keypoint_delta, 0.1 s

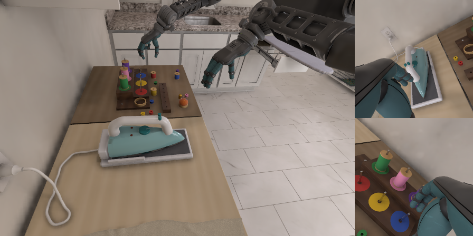R -131 419 956, -1 100 0, -94 -1 -34, 56, tips 15 11 124, 24 82 125, 7 83 125, -10 41 66. L 166 313 554, 0 100 0, 91 0 41, 96, tips 15 12 123, 21 -106 124, 4 -106 125, -13 -107 122. Base. Camera 567, 4 68 73, 100 -6 0

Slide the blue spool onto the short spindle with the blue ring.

R546520508506500501497500498t500499500i500500500m500500500r500500500 L500500500500500500500500500 B500500500
